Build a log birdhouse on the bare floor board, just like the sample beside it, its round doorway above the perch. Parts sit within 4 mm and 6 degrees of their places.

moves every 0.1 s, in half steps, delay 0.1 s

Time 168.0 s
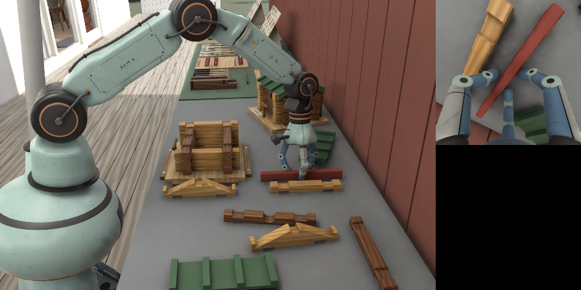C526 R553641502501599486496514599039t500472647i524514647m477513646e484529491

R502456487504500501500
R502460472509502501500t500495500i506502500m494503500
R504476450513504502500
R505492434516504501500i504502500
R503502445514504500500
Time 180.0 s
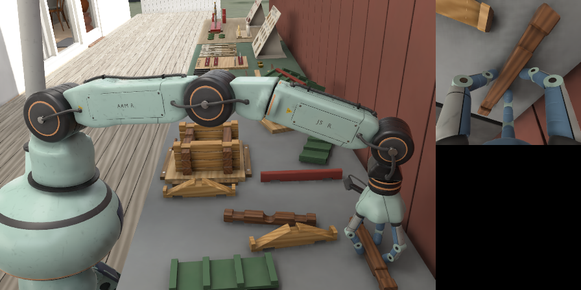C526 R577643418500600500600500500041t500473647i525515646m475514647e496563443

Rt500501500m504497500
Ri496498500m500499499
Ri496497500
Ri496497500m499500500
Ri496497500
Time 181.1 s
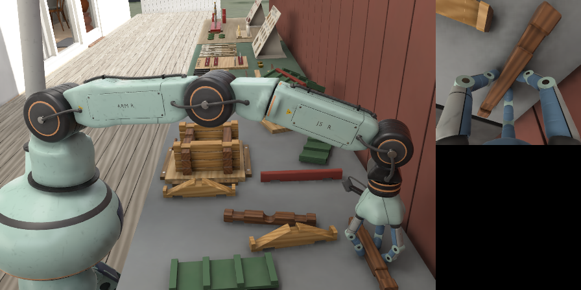C526 R577643418500600499600500500030t500474647i517512646m481512646e496563443

Rm505495498
R500498500t500509497i496493498m502495499
R498484503i496493497m503496498
R492468512
R481456533
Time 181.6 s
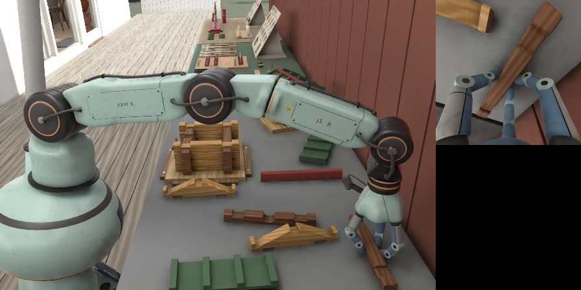C526 R576638420500600500600500500025t500474647i512511645m485512644e495558444

R465452556
R449454577
R441460588501500503500
R437464598
R436470599
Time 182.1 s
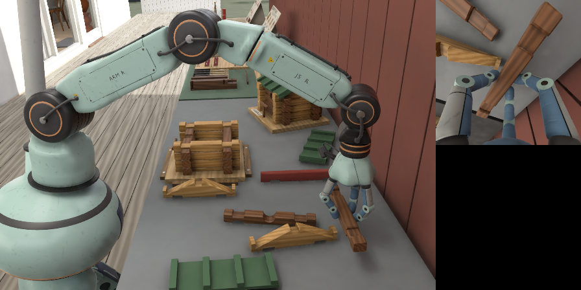C526 R562627442500600499600500501025t500474647i512511645m485511644e487529457

R436472597
R435474598501502503500
R437476598
R436476599
R436474599
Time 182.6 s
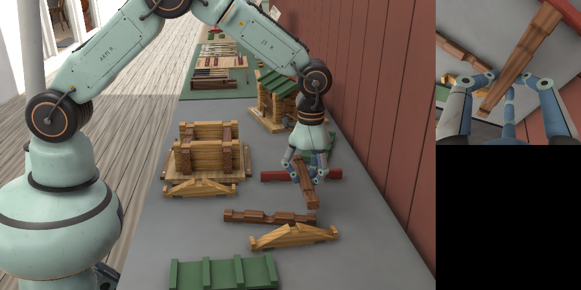C526 R546621466500600499600500500025t500474647i512511645m485511644e474511471

R435474601
R435474601
R437476598
R436476597502500504500
R436476599
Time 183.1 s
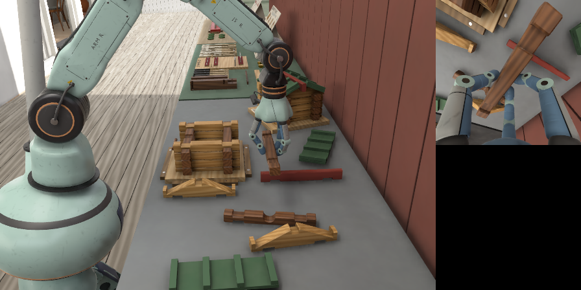C526 R528615494499600499600501500025t500474647i512511644m485511644e460500481

R437478598
R437482598502502501500
R436488599
R439496596
R445502586
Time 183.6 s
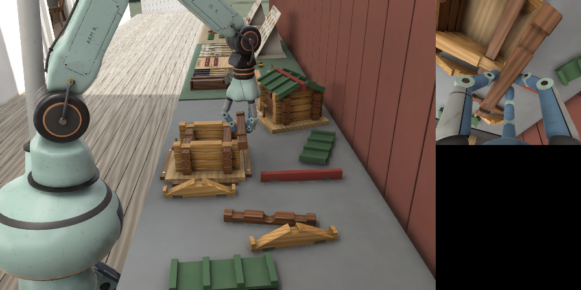C526 R509611522499600500600501499025t500474647i512511644m485511644e450495489

R456506569501500503500
R472512546
R483518525
R493512510
R498504503502500501500
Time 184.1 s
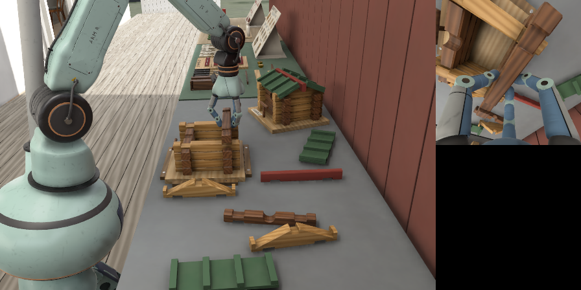C526 R503614531498600500600502499025t500474647i512511644m485511644e449496493

hold
hold
R504510498501500503500
R505520496502500504500
R504524498
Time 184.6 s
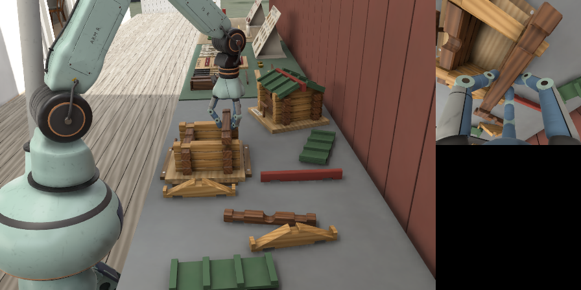C526 R504616531496600501600504499025t500474647i512511644m485511644e451497494

R503520499
R500514500
R500510500
R500506500
hold
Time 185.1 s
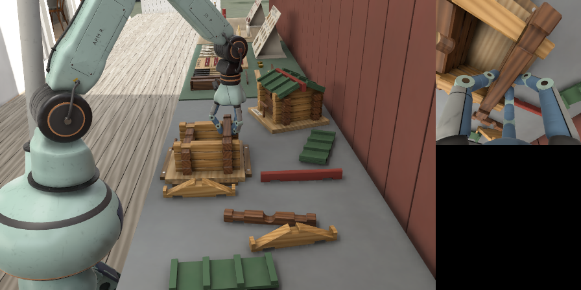C526 R504619531496600501600504499025t500474647i512511644m485511644e452499495

hold
Rt500505498i498497499m501498500
Rt500499500i499500500m500499500
Rt500498500i502501500m498501500
Rt500496500i504502500m496502500
Rt500494500i512505501m492504501
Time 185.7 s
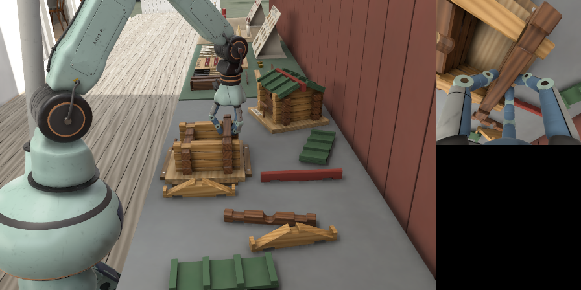C526 R504620531496600501600504499031t500470647i514513644m483513644e453499495

Rt500496500i512504502m491503502
Rt500499500i510502502m493502502
Rt500502500m495501502
hold
hold
Ri501500500
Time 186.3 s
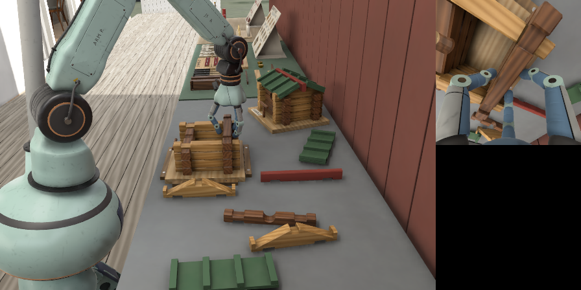C526 R504620531496600501600504499046t500469647i527516647m474516647e453499495

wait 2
R500480500
R499460497500498500500
R501454484500492500500
R504460464503482499500t500506500i495497500m505497500
R512474431507466497500i491494500m509494500
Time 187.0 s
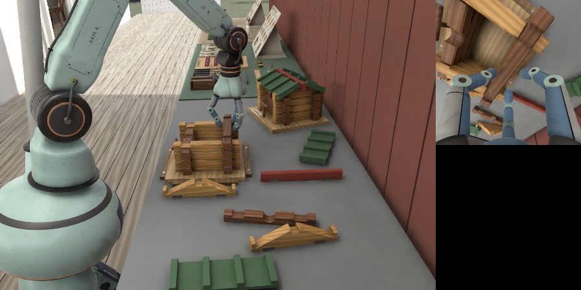C526 R504611527497600502600503506043t500471647i526515647m474515647e448495490

R518490401511450495500t500506500i494496500m505497500
R518500382511440495500t500506500i495497500m505497500
R518504375510436492500t500504499i497499499m503498499
R519516374509434489500t500507498i492496497m508495497
R519528378508438488500t500503499i497499499m503498499
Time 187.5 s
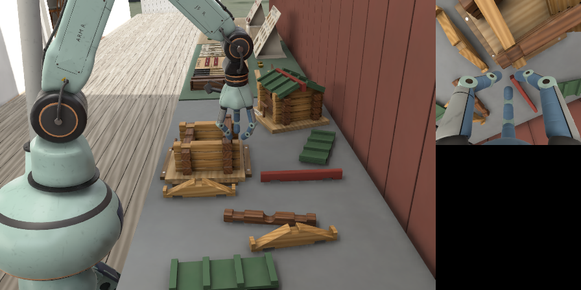C526 R509611497500599511582494557023t500480646i517510646m484509646e446491478

R519544381508440488500t500504498i495497498m505497498
R520552383508440488500t500498501i503501502m497502502
R519556385507442486500
R516558386506442484500
R513550401504450486500
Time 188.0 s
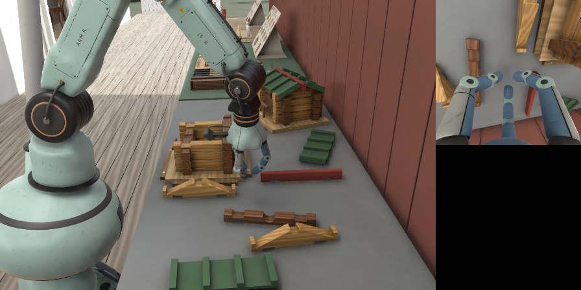C526 R514626462502598521534479592023t500480647i517510647m483510647e458497466

R513540420503460488500
R509528443502470489500
R507520464502480494500
R504510483499492497500
R501502496498498499500
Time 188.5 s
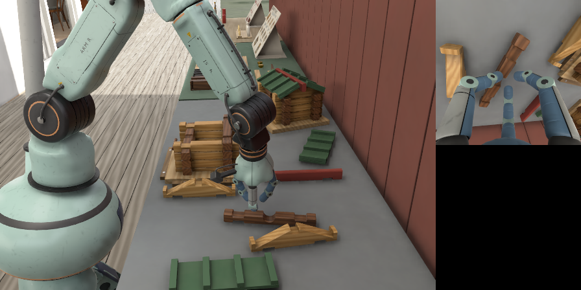C526 R516632451504597524514476596024t500480647i517510647m483510647e465503457

hold
hold
R499510502
R496518502
R496522502
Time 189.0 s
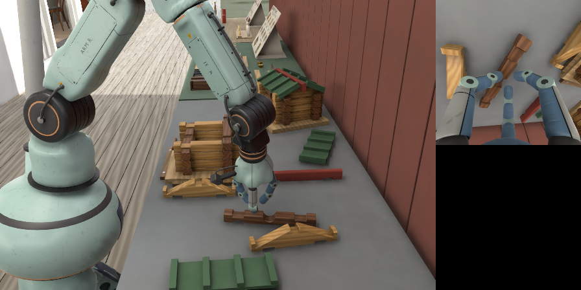C526 R516633451504597524514476596024t500480647i517510647m483510647e465504457

R496524502
R496524502
R499522502
R500512500
hold
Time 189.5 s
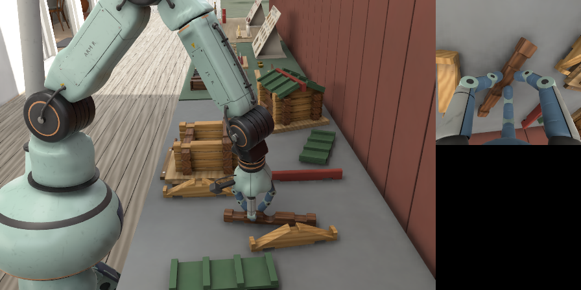C526 R515638451504597524514476596024t500480647i517510647m483510647e468506456

hold
R501506506
R501506513
R502506518
R504506519m500501500
R504502519i500501501
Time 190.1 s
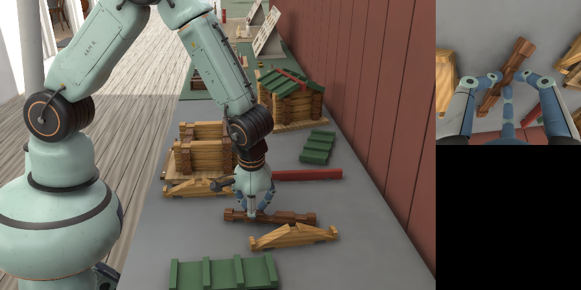C526 R516638454504597524514476596024t500480647i517510646m483510647e468506458

R502496518
R502492518
R502492518
R502494508
R501496496
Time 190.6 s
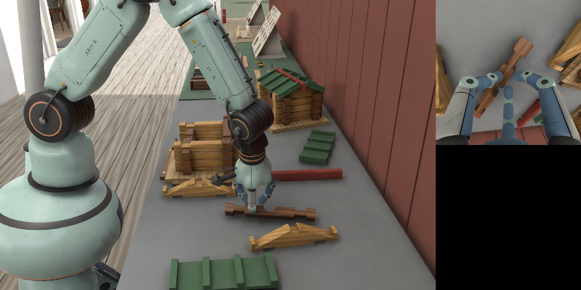C526 R516637459504597523514476596024t500480647i517510647m483510646e467505460

R500506493
R499516497
R501512506
R504506512
R503506517
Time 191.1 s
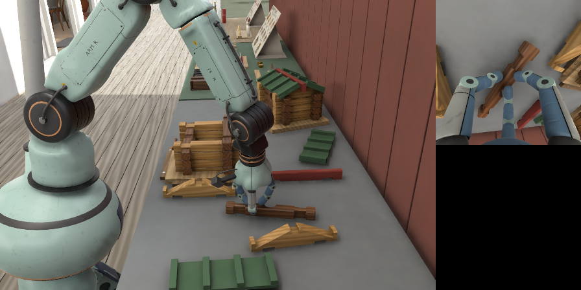C526 R516638459504597524514476596023t500480647i517508646m483510646e468506460

R504504519
R503500521i502504501
R503498521i503504502m499501501
R504496522
R504488519t500494500i506503500m495503500
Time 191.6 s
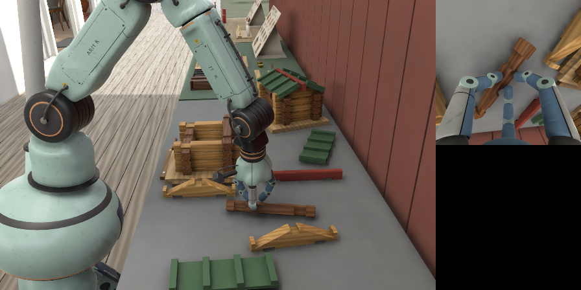C526 R517638464504597523514476596024t500480647i517511647m483510647e468505463

R502474508t500490500i508504500m491505500
R498462496
R499472494502500501500
Rm498501500
hold
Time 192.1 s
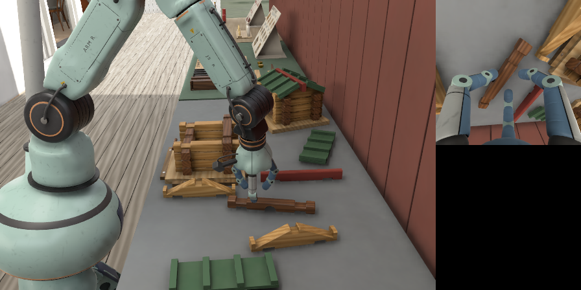C526 R517631465504597524514476596043t500470647i525515647m474515647e464502464

hold
R505498503492500502500
R511498509483502503500t500496500i504502500m497502500
R513498516475504505500
R515500517471506504500
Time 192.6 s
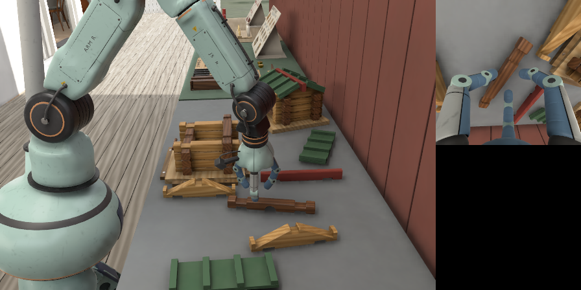C526 R519631466502599516515484597048t500468647i527516647m472516647e464502467

R514500514474504502500
R509502511484502502500
R506502506492502502500
hold
R500500500
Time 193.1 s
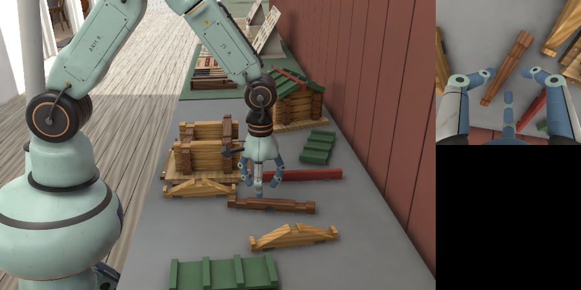C526 R521631468500600500518500598052t500466647i529517647m471517647e465503472

hold
R500502500
R500512500
R500524500
R500536500
R500540500t500505500i495497500m505497500
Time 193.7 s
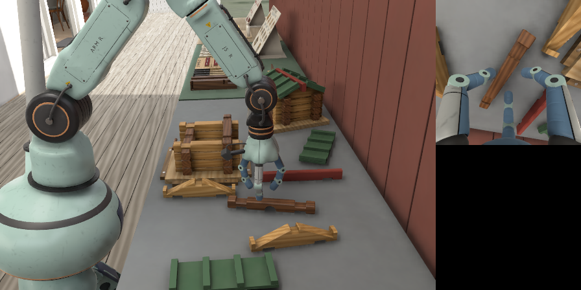C526 R521635468500600500518500598052t500466647i529517647m471517647e468506472

R500532500
R500522500501498498500t500505500i495497500m505497500
Rt500505500i495497500m505497500
Rt500505500i495497500m505497500
R500500500t500505500i495497500m505497500
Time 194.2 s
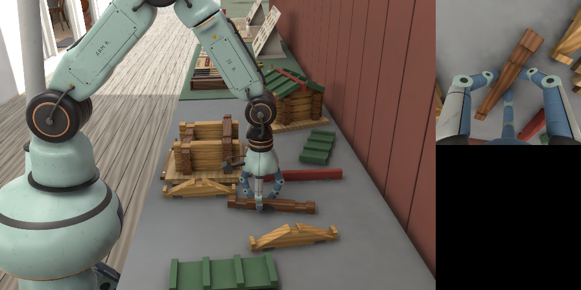C526 R521641468500600500518500598037t500473647i523513647m477513647e471508472

Rt500500499i494496499m500499499
Ri494496499
Rt500500499i494496499
Rt500503499i498498498m503498499
Rt500507498i495496497m507496498
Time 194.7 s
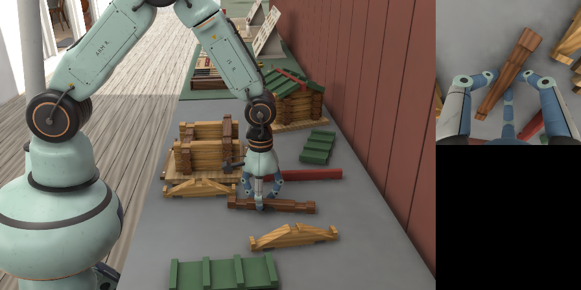C526 R521641468500600500518500598033t500472647i517511647m478512646e471508472

Rt500511497i492494495m511494496
Ri492493496m508494497
Ri494493497m505494498
Rt500509497i498492498m501494499
Rm501494498
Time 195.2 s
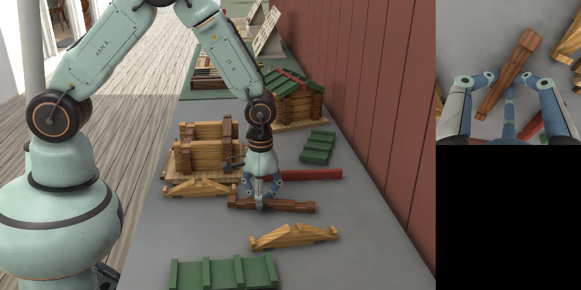C526 R521641468500600500518500598025t500473647i513511645m485511645e471508472

Rm501493498
R500498500
R499482502500502500500
R497464505500504500500i499492498
R487438520499512502500i494494496m505496497
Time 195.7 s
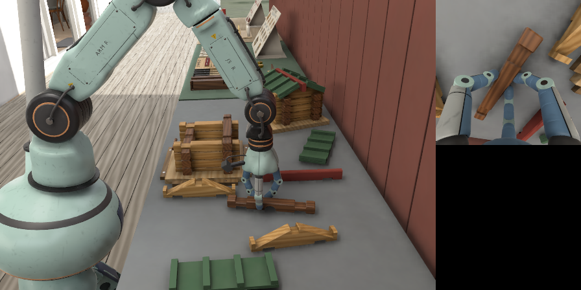C526 R521638469501600500519500598026t500473647i513510645m485510645e469506472

R476420537499520502500
R462414554499530502500
R453420567501540503500
R451426573501542503500
R448426578501544503500i497494498
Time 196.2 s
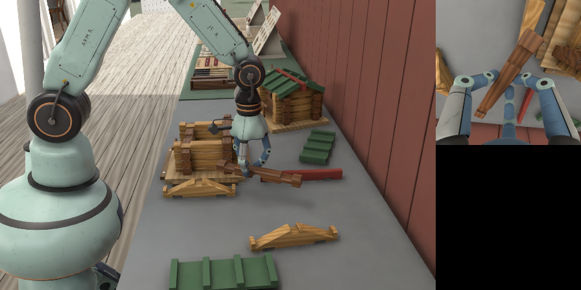C526 R512618481500600500544500590024t500473647i512510644m486510644e449493477

R445440579501546503500
R446458582501548503500
R440478590501552503500
R436492597501556503500
R433500597499556504500
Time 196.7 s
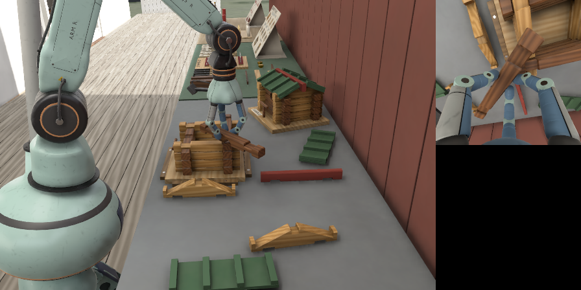C526 R497606504499600499579501561024t500473647i512510644m487510644e435487480

R433506597499556504500i497493498m502495499
R436510597501556503500
R437514595501554503500
R444516580501546503500
R454518565501538503500
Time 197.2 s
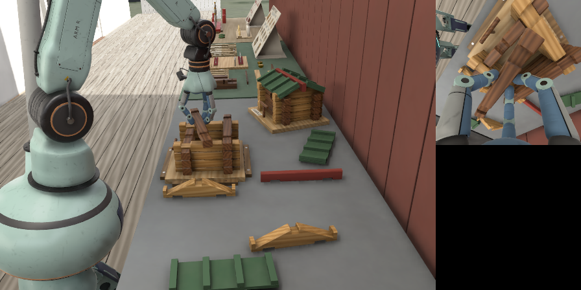C526 R480608529497600499599503515024t500473647i512510645m486510644e434488487

R471520543501526503500
R483522525502514501500
R493514510502506501500
hold
hold
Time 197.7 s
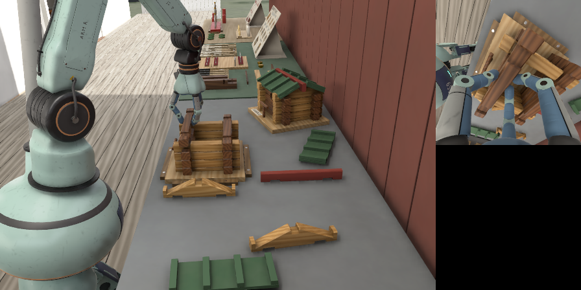C526 R474612538496600500600504498024t500473647i512510645m486510645e435490491

R501506503496498502500
R502512504492496502500
R502516504492496502500i498492497m502494498
R499518502
R500518500
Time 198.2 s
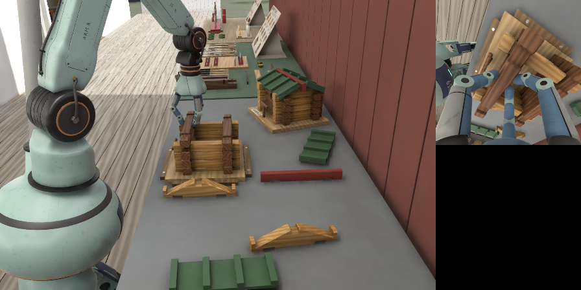C526 R474615538495600495600505500024t500473647i512510644m486510644e438492494

R500514500
R500510500
R500506500
R500504500
hold
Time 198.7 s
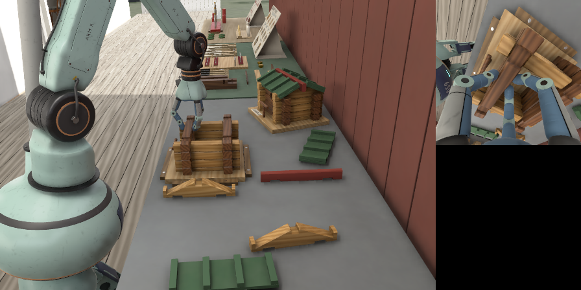C526 R474618538495600495600505500024t500473647i512510644m486510644e439493496

hold
R500500500
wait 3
R500500500
hold
hold
Rt500510496i499492498
Ri498495498m502495498
Rt500505498i499497499m501498499
R500502500t500500501i500501500m499500500
Rt500498500i502501500m498501500
R500502500t500496500i504502500m496502500
Rt500494499i511504501m490504501
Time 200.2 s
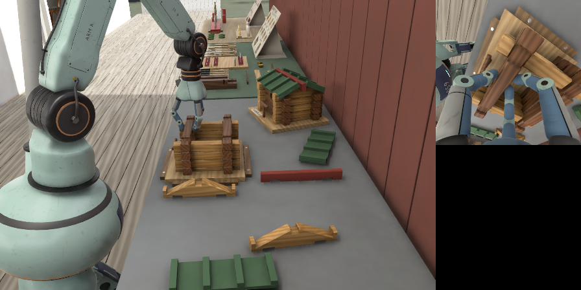C526 R474618538495600495600505500029t500470647i513511644m485511644e439493496

Rt500496500i512504502m489504502
Rt500501500
Ri505501501
hold
Ri502500501
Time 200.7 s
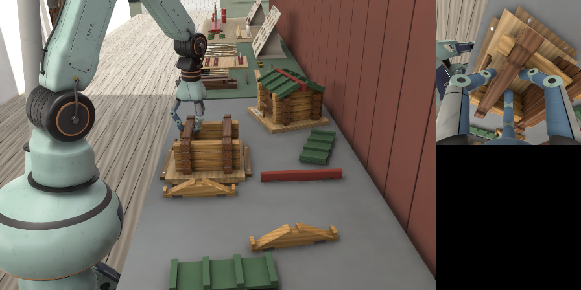C526 R474618538495600495600505500045t500469647i525515646m474515646e439493496

R498498499
hold
hold
R500498500
R500482500
R502464497
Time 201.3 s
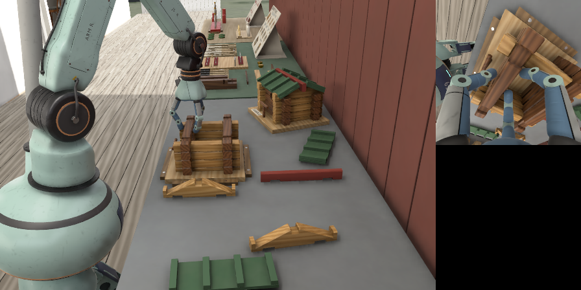C526 R474616538495600495600505500046t500469647i527515647m474515646e438492495

R509460482500506500500
R520466466498514499500t500498500i502502500m497502501
R538480436498524499500
R553494410499532497500
R563500395499538497500
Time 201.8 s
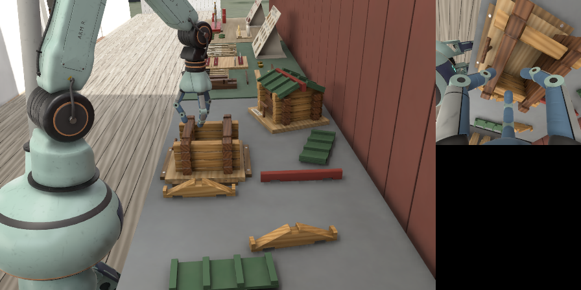C526 R483609522495600496598504480050t500467647i529517647m471517647e436489486

R565502392498540496500
R565502387498542496500
R564504389498542496500
R564512389498540496500
R565520387498540496500
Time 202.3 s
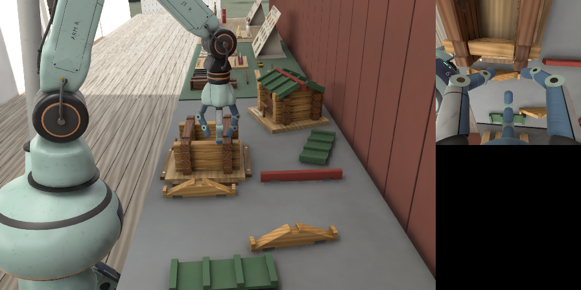C526 R501611492496600498583502444051t500467647i529517647m471517647e441489479

R565524392498540496500
R564526393498540496500
R565528392498540496500
R564530389498540496500
R564530389499540497500
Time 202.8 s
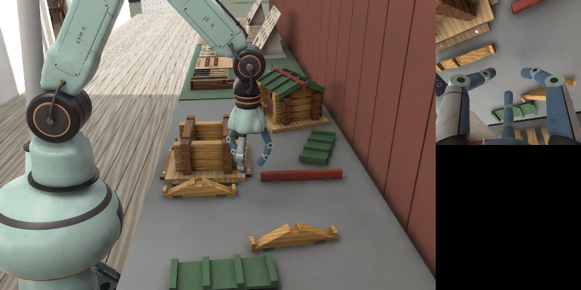C526 R518618463497600499557501418051t500467647i529517647m471517647e455496471

R562528392499540497500
R562528392498540496500
R563528395498538496500
R554526408499534497500
R545524422499528497500
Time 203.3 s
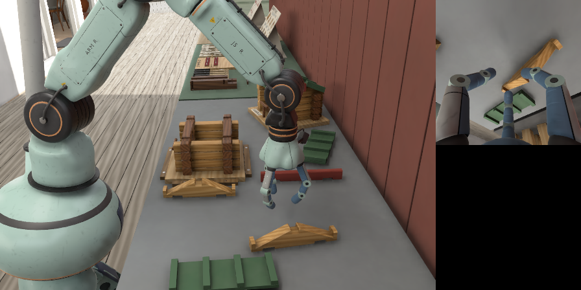C526 R532624438498600500527501404051t500467647i529517647m471517647e470507458

R532518445499520497500
R520510466499514497500
R510506485
hold
R500500500
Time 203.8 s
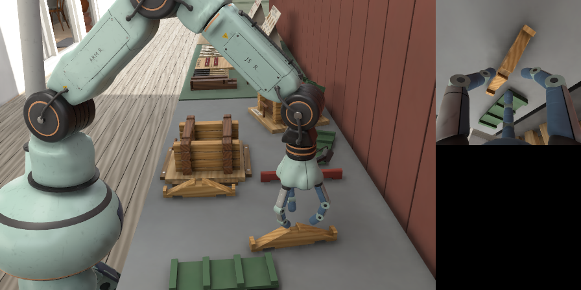C526 R538627429500600500517500401051t500467647i529517647m471517647e474512453

hold
R500502500
R497516498
R492532497
R494546498
R497552501t500506500i495497500m505497500
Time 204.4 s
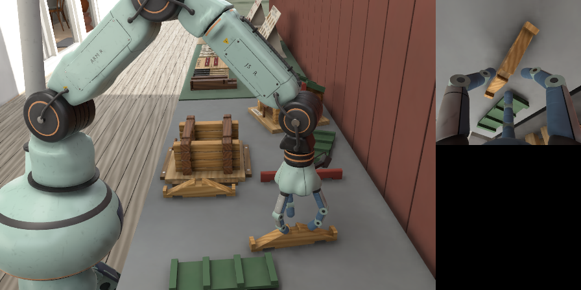C526 R536633429500600500517500401051t500467647i529517647m471517647e476514453

R500542500
R500528500t500506500i495497500m505497500
Rt500506500i495497500m505497500
R500504500t500506500i495497500m505497500
Rt500501499i495497499m503498499
